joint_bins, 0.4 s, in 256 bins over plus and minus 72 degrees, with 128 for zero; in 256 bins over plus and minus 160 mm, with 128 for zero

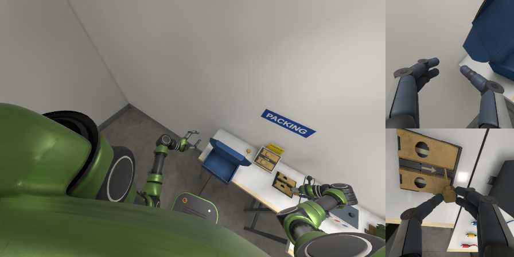R joints 50 21 62 23 -109 38, 414 -559 67, 6 -9 -99, 5 -99 10, 21, tips 0 -20 145, 12 18 147, -12 18 147. L joints 17 -14 101 55 -84 -33, 500 139 200, 81 -57 -15, -49 -50 -71, 40, tips 0 29 146, 12 -28 146, -12 -28 146. Torso joints 812. Base. Camera 98 23 964, 50 19 -84, 35 -94 0

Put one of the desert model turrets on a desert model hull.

122 117 144 145 162 185 13 128 128 128 128 128 128 128 128 128 128 128 128 128 128 128 81 128 128 128 128 128 128 128 128 128 128 128 128 128
